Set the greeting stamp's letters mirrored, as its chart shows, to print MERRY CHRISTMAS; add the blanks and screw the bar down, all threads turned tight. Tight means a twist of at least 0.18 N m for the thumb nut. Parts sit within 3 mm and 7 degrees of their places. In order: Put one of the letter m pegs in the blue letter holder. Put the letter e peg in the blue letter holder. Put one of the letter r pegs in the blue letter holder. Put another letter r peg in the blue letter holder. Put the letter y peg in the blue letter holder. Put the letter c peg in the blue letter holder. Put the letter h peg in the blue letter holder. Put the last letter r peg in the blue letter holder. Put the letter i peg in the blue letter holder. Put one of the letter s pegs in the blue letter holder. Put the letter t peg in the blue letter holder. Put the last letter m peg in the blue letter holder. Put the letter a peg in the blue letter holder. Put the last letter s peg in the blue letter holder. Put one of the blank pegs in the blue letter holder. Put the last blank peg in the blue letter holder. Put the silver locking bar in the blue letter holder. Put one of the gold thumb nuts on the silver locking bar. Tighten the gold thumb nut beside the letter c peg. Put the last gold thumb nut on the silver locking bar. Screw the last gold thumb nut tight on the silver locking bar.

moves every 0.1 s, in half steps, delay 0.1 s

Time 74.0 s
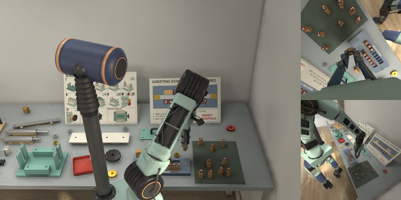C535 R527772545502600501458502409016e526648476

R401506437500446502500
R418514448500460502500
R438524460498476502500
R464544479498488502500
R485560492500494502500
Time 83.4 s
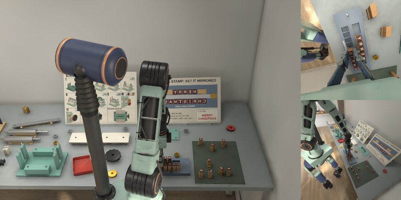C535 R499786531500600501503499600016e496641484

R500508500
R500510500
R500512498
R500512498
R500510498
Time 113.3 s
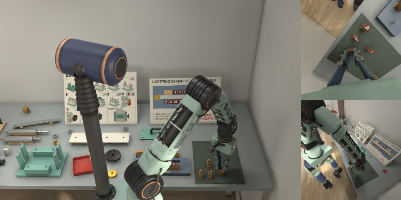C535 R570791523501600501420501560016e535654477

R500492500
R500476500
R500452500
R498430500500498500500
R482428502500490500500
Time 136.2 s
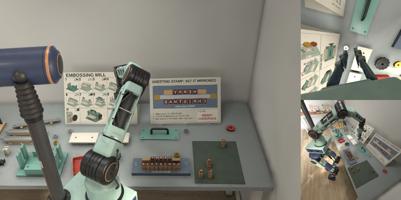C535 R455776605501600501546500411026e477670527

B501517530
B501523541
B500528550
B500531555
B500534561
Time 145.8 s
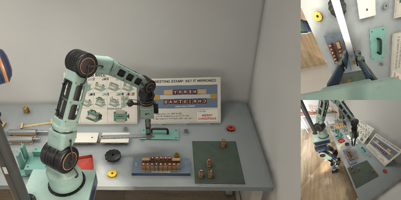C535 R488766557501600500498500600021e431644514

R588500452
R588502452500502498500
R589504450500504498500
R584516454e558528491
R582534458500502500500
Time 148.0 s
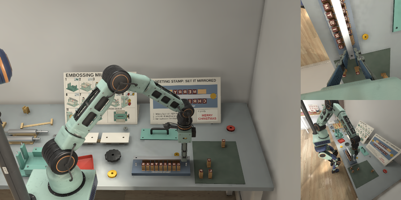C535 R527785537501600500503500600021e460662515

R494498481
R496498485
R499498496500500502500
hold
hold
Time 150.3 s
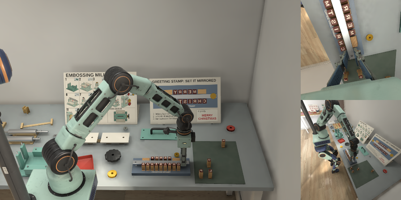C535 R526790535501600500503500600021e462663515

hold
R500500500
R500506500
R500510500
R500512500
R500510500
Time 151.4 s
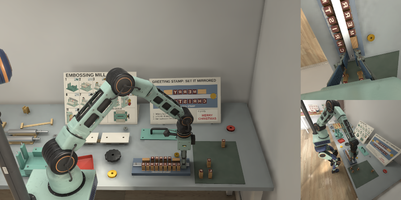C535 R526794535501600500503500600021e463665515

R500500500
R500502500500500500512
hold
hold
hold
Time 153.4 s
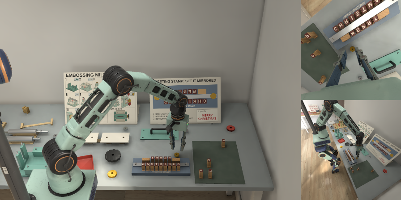C535 R520785554501600500403501524033e462663513

R497526508502470500500
R498518502502484500500
R500508500
hold
hold
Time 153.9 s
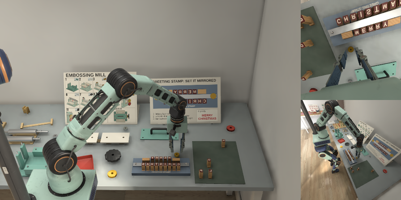C535 R520790556501600500400501504033e465666513

hold
R500510498
R500520498
R500528498
R500532500
R500528500
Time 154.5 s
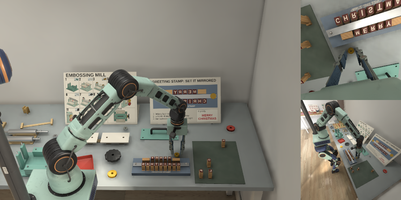C535 R520794556500600500400500504033e466668514

R500518500
R500508500
hold
hold
R500500500500500500484
hold
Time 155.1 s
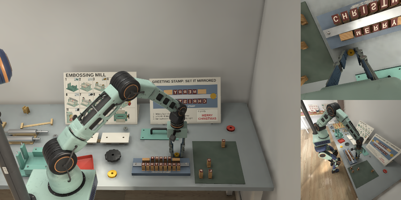C535 R520798556500600500400500504033e467670515

hold
hold
hold
hold
R500496500500500500504
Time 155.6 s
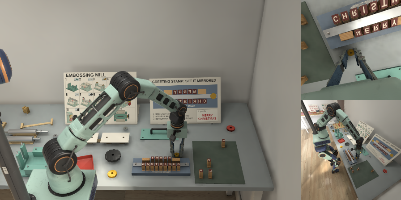C535 R520798556500600500400500504024e467670515

R500484500
R500468500500496500500
R500454498500478500500
R502444496500456500500
R505444489500430500500
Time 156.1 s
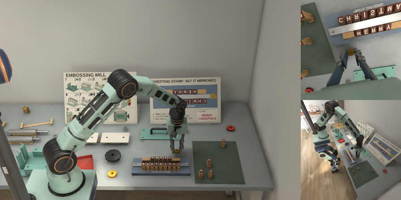C535 R520790555501600500400501492024e466666513

R508452483500412500500
R513462475500404502500
R516472470500400502500
R516484466500400500500
R517492464500402500500
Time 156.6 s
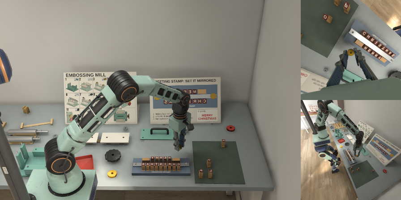C535 R523779550500600500432500426024e467662502

R519496462500402500500
R521502460500404500500
R519506458500408500500
R519512460500420500500
R514524467500438500500
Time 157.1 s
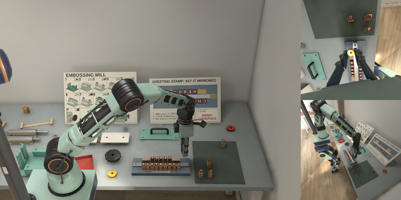C535 R528779539501600500523499403024e472663489

R509534479502458500500
R505532491500478498500
R502526496
R500514500500500500500
hold
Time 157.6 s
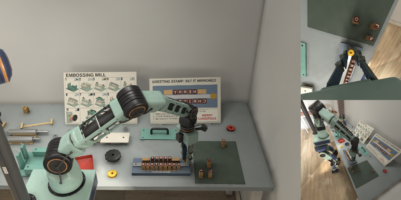C535 R530787535501600500548499412024e476667485

hold
hold
hold
R498504500
R496508500500502498500
R498512500
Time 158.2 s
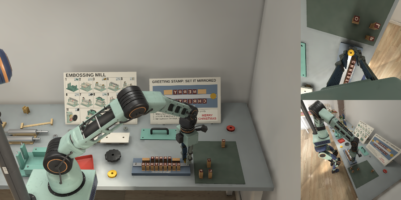C535 R530787535501600500548500412024e476668485

R500510500
R500512500
R498512500
hold
hold
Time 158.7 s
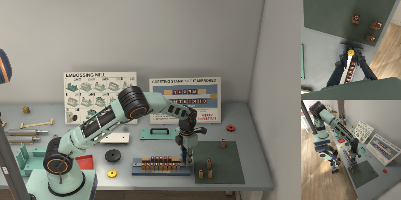C535 R530790534502600500547499412024e477669485

R500502500500536502500e500502504
R500500500500574502500
R500500500500598502500
R500500500500610500500
R500500500500616500500
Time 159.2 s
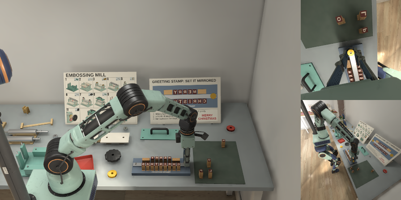C535 R530790534501600500493500400024e476668488

R500500500500616500500
R500500500500616500500
R500500500498616500500
R500500500498614500500
R500500500500614500500
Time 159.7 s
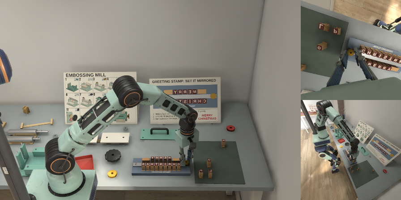C535 R530790535501600500408501460024e471665498

R500500500500616500500
R500500500500616500500
R500500500498614500500
R500500500498616500500
R500500500500616500500
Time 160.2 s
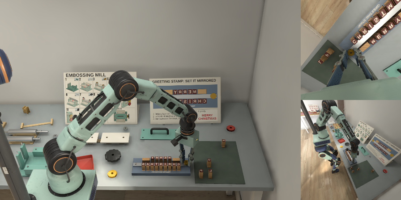C535 R530790535501600499421501562024e467665508

R500500500500616500500
R500500500500616500500
R500500500500614498500
R498500500500614498500
R498500500498616500504
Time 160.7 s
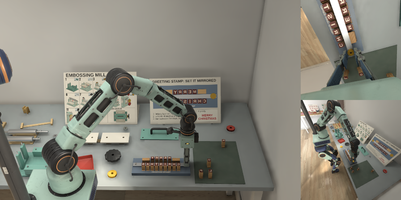C535 R530790535501600500518499598023e462666517

R498500500498616500500
R498500500500616500500
R498500500500616500500
R498500500500614500500
R500500500500616500500
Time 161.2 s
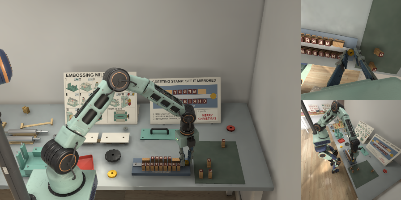C535 R530790534501600500595499530023e458669527

R500500500500616500500
R500500500500616500500
R500500500500616500500
R500500500500616500500
R500500500500614500500
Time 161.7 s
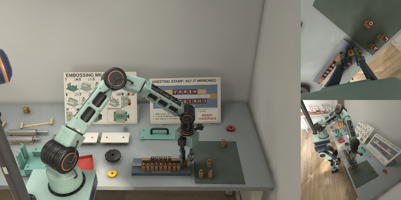C535 R530790535501600500572500430023e454675535

R500500500500604500500
R500500500500588500500
R500500500500554500500
hold
hold
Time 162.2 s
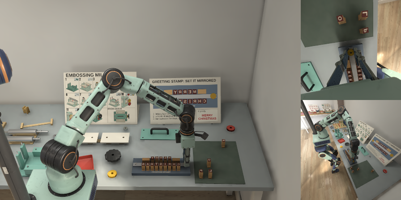C535 R529791535501600500506500400023e451680541

R500500500500500500500
hold
R500500500500500500510
R500500500500500500506
hold
hold
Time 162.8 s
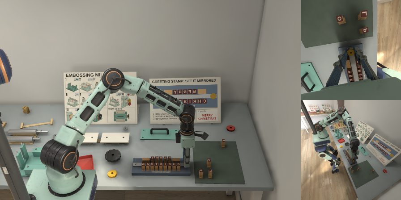C535 R529791535501600500506500400032e451680541

R500500500500494500500
R500502500500464500500
R500500498500430500500
R500500500500406500500
R500500500500390500500
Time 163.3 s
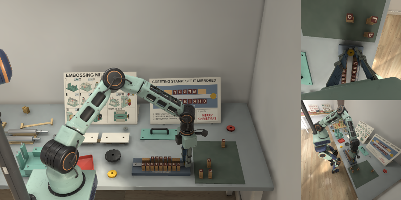C535 R530791534501600500540499409029e452678539

R500500500500386500500
R500500500500384500500
R500500500500384500500
R502498500500384500500
R500498500500386500500
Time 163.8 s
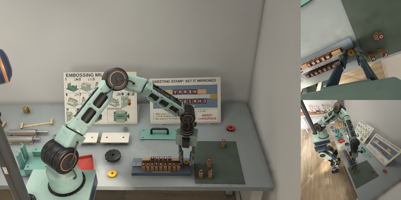C535 R530791535501600500600499492029e456672531

R500500500500386500500
R498500500500386502500
R500500500500384500500
R500500500500384500500
R500500500500384500500
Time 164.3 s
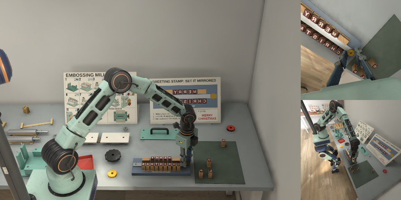C535 R530791535501600500554500584029e460668522

R502500500500386500500
R500500498500384500500
R500500500500386500500
R500498500500384502500
R500500500500386502500
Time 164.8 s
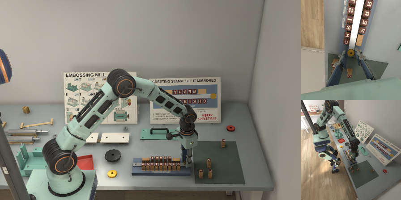C535 R530791535501600500451501587029e464665513

R500500500500386500500
R500500500500386500500
R500500500500386500500
R500502500500386500500
R500500500500384500500
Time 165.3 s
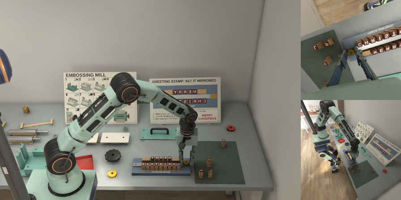C535 R530790534501600500400501498029e469665504

R500500500500384500500
R500500500500386500500
R500500500500384500500
R500500500500386500500
R500500500500398500500
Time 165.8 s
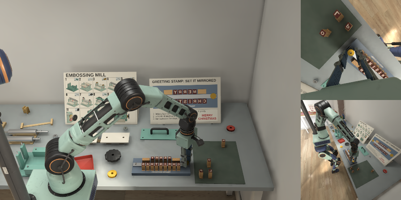C535 R530790534501600500455500411029e473666494

R500500500500414500500
R500500500500450500500
R500500500500482500500
hold
hold
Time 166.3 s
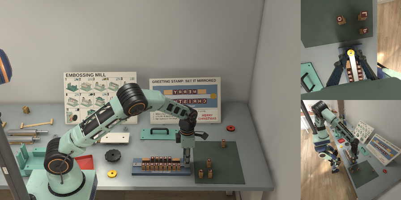C535 R530790534501600500506500400029e475668489

R500500500500502500488
hold
hold
hold
R500500500500506500500
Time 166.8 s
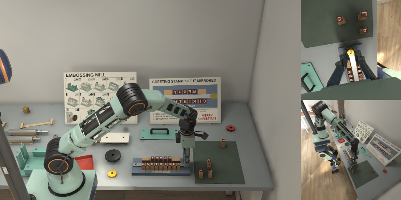C535 R530790534501600500505500400023e475668489

R500500500502536500500
R500500500502570500500
R500500502500596500500
R500500502500610500500
R500500500500614500500
